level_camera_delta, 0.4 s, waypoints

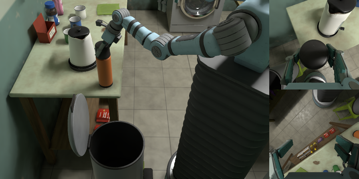R 190 653 1312, 0 100 0, -67 0 -74, 120. L -157 743 1042, -44 87 20, 41 0 91, 73. Camera 1779, 0 70 71, 100 0 0

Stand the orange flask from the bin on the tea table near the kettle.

R501500499 L500500500500500500484
